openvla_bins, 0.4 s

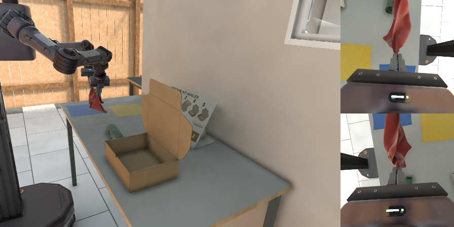R -443 -122 1494, -25 71 66, 88 -11 46, 3. L -540 -190 1661, 15 99 -3, -88 12 -46, 2. Base. Camera 1461, 6 -94 -34

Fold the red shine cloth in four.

132 104 118 131 128 129 12 130 103 122 125 129 128 0 128 128 128
